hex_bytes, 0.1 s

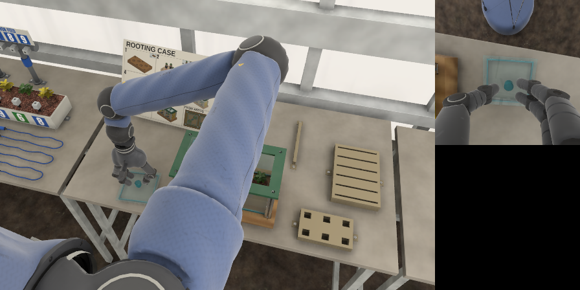R -287 1051 667, 0 100 0, -99 0 15, 32, tips 0 -28 176, 15 27 178, -15 27 178. Base. Camera 1111, -1 79 61, 100 1 0

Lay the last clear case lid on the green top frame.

8057FE850800800800D7080080D800800800800800800800800800800
